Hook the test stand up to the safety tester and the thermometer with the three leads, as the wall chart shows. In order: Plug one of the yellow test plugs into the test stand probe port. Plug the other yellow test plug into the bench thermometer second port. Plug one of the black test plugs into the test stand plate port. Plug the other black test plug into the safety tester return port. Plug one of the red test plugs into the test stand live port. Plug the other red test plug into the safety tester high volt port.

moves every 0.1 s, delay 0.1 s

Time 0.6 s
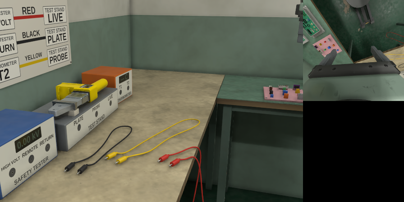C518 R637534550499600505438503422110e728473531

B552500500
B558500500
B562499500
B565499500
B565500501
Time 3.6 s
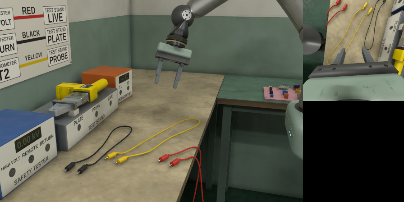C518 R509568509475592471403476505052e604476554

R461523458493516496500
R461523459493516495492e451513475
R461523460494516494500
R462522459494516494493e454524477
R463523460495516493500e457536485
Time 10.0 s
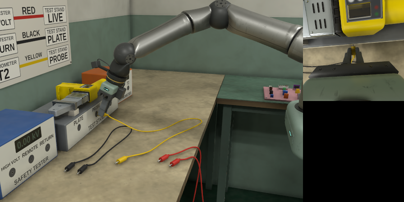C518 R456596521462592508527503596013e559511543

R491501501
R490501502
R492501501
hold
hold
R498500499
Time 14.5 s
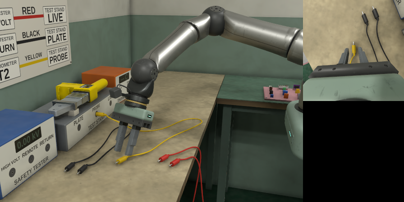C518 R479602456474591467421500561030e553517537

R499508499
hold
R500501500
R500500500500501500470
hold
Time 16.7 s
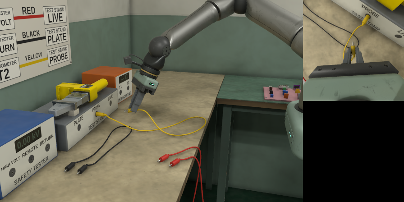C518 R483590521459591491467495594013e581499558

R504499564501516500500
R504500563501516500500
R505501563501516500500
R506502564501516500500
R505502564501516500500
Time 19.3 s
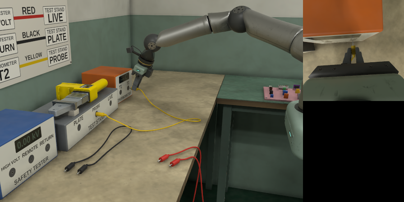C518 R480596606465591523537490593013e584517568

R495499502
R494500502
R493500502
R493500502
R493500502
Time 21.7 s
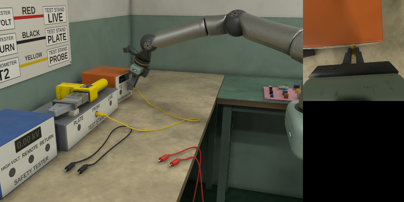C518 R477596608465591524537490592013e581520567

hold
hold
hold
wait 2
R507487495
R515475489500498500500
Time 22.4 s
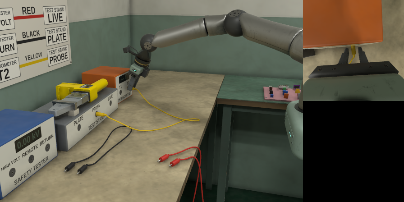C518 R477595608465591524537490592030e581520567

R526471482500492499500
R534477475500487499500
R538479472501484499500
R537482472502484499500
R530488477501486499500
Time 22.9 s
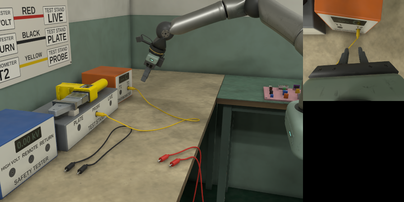C518 R493582596462590518518488598030e599503570

R522492483500490499500
R513495490500494500500
R507497494500496500500
R504498497
R502499498500499500500
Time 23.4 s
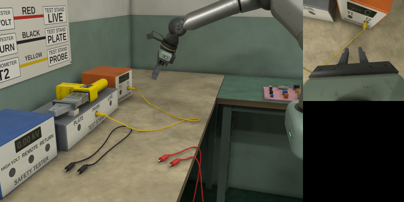C518 R502578589460590514504486599030e611496571

R501499499
hold
hold
hold
B500500506
B500500516
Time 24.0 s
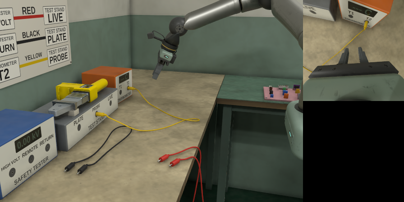C518 R503578589459590514503486599030e612496571

B500500526
B500500536
B500500547
B500500556
B500500563
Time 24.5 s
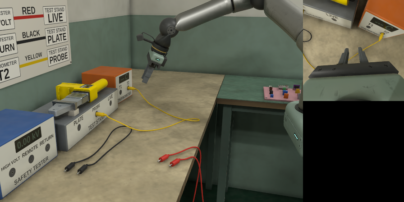C518 R490578569458590508490486599030e602496567

B500500568
B500500572
B500500576
B500500578
B500500578
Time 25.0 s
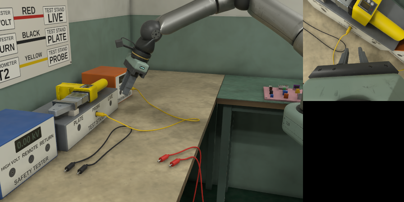C518 R473578525457590497464486592030e582496554

B500500576
B500500573
B500500568
B500500562
B500500554
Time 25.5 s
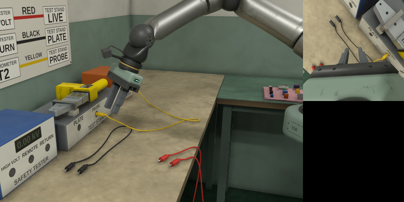C518 R469578477460590485440486579030e566496534

B500500546
B500500537
B500500526
B500500515
hold
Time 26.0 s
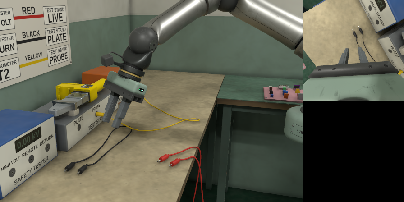C518 R472578452462590480429486569030e559496521

hold
R486507498499493499500 B500500500
R470515496498486497500
R460522496496482495500
R458524496496479495500e471557477
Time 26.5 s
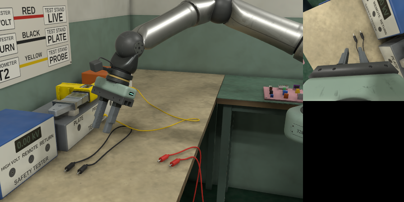C518 R464582450469591473419490558030e554505520

R461525495497481495500e473545460
R467523491497484496500e477535449
R479517491498490497500e485525456
R489512492500496499500e492514472
R495506495500499501500
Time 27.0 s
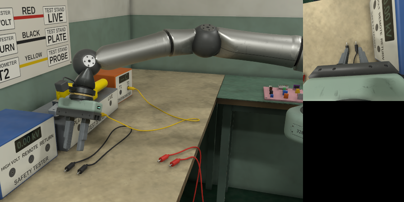C518 R447594446487591461406501534030e541529500

R498503497
R498501499
R499500499
hold
R500500500
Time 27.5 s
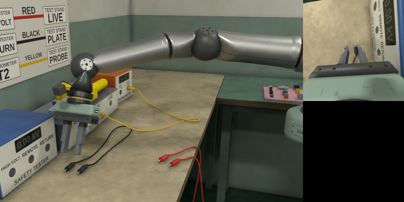C518 R446595445486591461406500533030e540531496

hold
hold
R497508504498505501500
R495517507495509502500
R496521506496506501500
R498519501e499508498
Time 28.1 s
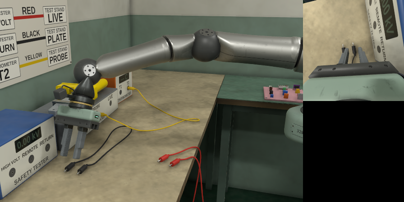C518 R445600447481589458409500541030e540532500

R499515498500501500500e499503495
R500509500e499499497
R500505500
hold
R500500500
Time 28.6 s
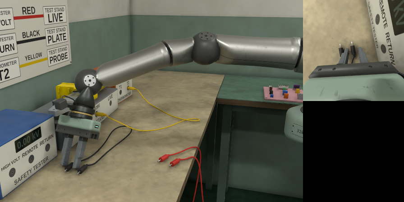C518 R445606447481589458409500542030e540534499

R500499500500500500470
hold
R500500500
hold
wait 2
R506485500500501500500
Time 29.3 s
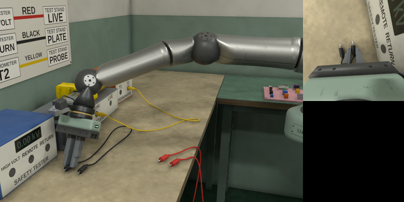C518 R445606446481589458409500542012e540534498

R512472501500505500500
R513472512500516500500
R511482522500526499500
R510488529499531498500
R509492530498533498500
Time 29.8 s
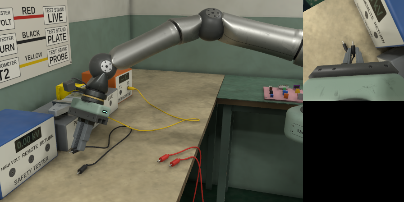C518 R450595453470589465425500566012e545517509

R509494530498533498500e516464505
R510495531498533498500e514472506
R510498530497533498500e512478505
R510500530497533499500e510482503
R510501530497533499500e509486502
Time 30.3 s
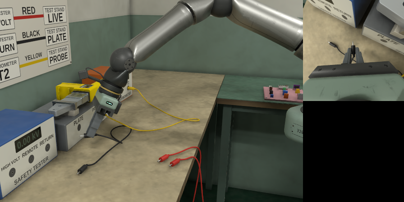C518 R455592470457589485478506597012e553500513

R508502529498531499500e506492503
R500505525499525499500e499504504
R491507519499517499500e494513504
R488506512499509499500e493516504
R489504506e495514504
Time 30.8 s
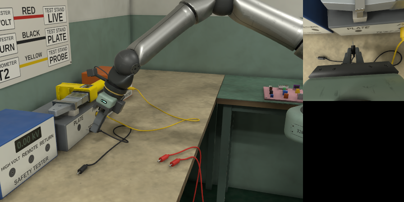C518 R455595483455589502523509597012e555499515

R493502502500501501500e497511505
R496501500e498507504
R498500500
hold
R500500500
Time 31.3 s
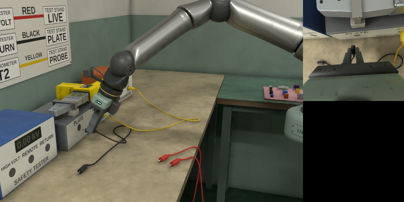C518 R452595484455589503525509596012e553504517

hold
hold
hold
R500500506500501500500
R501500511
R501500510500501500500
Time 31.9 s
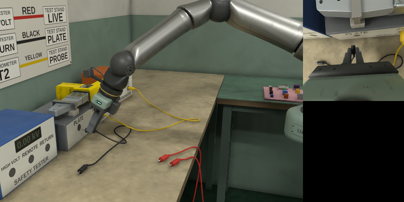C518 R452596485455589503525509596012e553504517

R500500505
hold
R500500501500501500500
hold
hold
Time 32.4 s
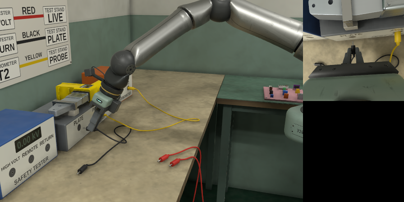C518 R453596488455589504527510596012e554504518

hold
R499500501
R497500503
R495500503
R494500502
R494500501
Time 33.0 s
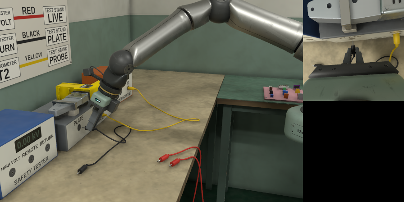C518 R451595489455589504527509596012e553505519

R495500501
R495500502
R494500502
R493500503
R494501504
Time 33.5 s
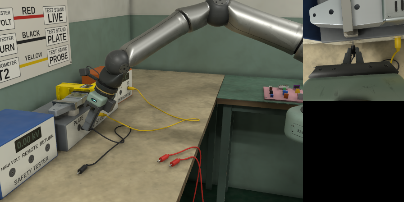C518 R448595489455589503527510596012e552507518

R493501504
R493501504
R492501504
R490500505
R490500505
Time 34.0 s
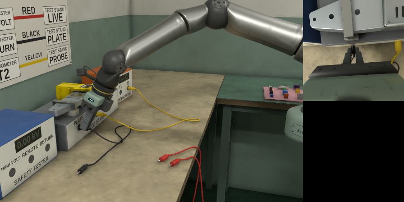C518 R446596490456590503527510596012e551509518

hold
R491500504501500502500
hold
hold
R497500503
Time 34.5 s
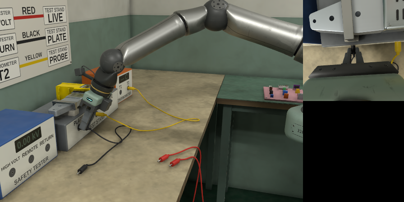C518 R446595490457590503526509596012e550511517

R502500502
R503500501
hold
hold
R500500500500500500500
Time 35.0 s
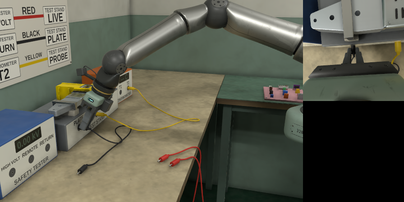C518 R446595490454589503526510596012e551509518

hold
hold
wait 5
R500500500500500500518
hold
hold
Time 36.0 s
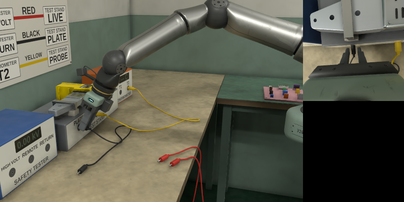C518 R446596490454589503526510596030e551509518

hold
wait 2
R509486498500498499500
R517474493501494499500
R514479483501483500500
R506495473501472500500
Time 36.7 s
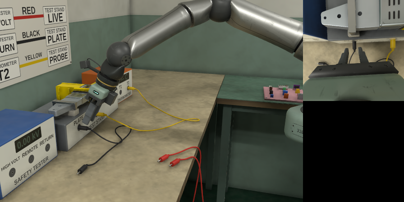C518 R451588487455589501519508598030e554504519

R502503469502467500500
R503503467503465501500
R504503468503466501500
R504503469503466501500
R504503468503466501500e491519494
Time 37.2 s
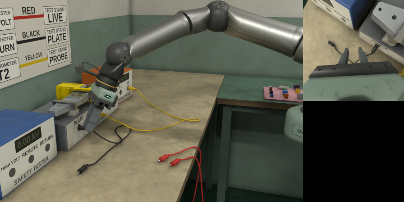C518 R453589470461589478457504590030e553512524

R504504468502466501500e490511486
R504503469502466501500e488510481
R504504470502466501500e487512478
R504505472501471500500e489511477
R503507476500478500500e489510477
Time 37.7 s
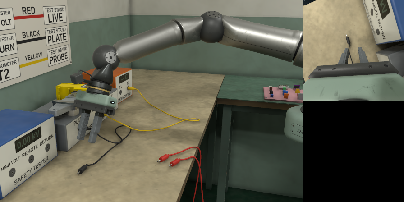C518 R455591453479590462412500547030e547520517

R500508483500487500500e492509482
R498508489500495500500
R498506494500499500500
R499503497
R499501498
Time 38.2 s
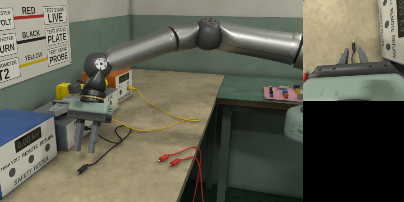C518 R455595446486590459405500532030e543525508

hold
hold
hold
R499511497
R498521494e497508492
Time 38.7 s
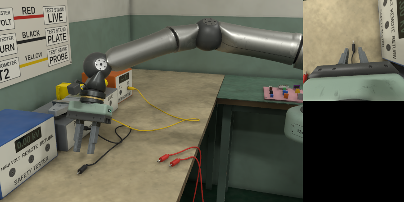C518 R455595446486590459405500532030e543525508

R498523494500499500500e496508490
R499518497e497507493
R499513499
R499508499
R500503499
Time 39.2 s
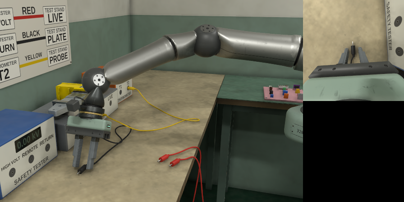C518 R454605443487590459405500531030e542529504

hold
R500500500
R500500500500500500470
R500500500
hold
hold
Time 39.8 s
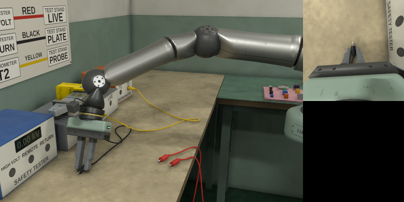C518 R454606443486590459405500531013e541530504

hold
hold
R499485500500502500500
R499471501500506500500
R497473502500516499500
R494485502499526498500
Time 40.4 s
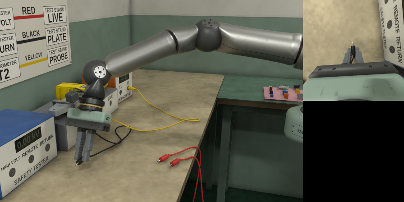C518 R453598444483590460408500538012e542525504

R493492503498531498500
R494494504497532499500
R494495504497531499500
R494496504497531498500
R494497504496532498500e501485487
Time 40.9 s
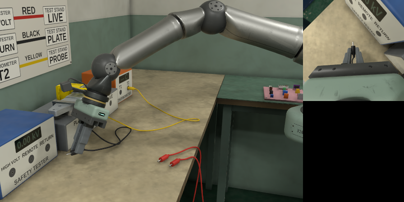C518 R450594445466589471444505583012e545512503

R494498504496532498500e501493492
R494499504496532498500e499498492
R495500504496532499500e498500492
R495500504496531499500e498502492
R494501504497529499500e496508493
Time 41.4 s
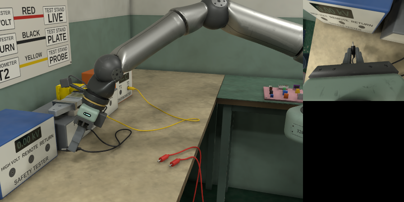C518 R447593448456589488501514599012e545508497

R488504506498522500500e493516494
R482506507499514500500
R484505506499507500500
R489503504
R494501503
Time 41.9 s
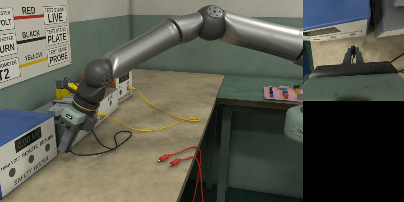C518 R440595451455589499530517594012e542515493

R497501500
R498500500
hold
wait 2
R499500500
R497500502
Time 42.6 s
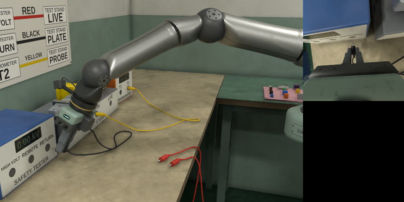C518 R438596451454589499530517594012e542517492

R495500502
R494500502
R495500501
R495500502
R495500502
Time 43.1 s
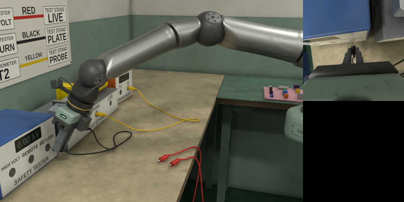C518 R436596452454589499530517594012e541519491

R494500502
R494500502
R493500502
R493500502
R493500502
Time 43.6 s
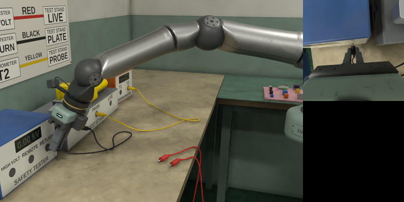C518 R433596453455589498530517594012e540522490

R491500503
R490500503
R490500503
R492500503
hold
